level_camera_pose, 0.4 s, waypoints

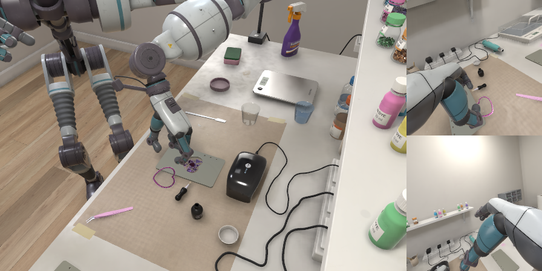R -334 260 513, 82 58 -1, 27 -38 -88, 119, tips 21 -14 152, 30 130 154, 6 130 155. L -97 616 562, -17 97 -19, -82 -3 57, 29, tips 24 -24 137, 24 -93 140, 9 -54 92. Camera 700, 0 69 72, 100 0 0
R416565378582558499527462412119t500500500i500500500m500500500 L476654391483597481418497557029t500500500i500500500m500500500

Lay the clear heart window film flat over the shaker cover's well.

R416565378582558499526462411119 L473661388494600496416497553038t497506507i498493507
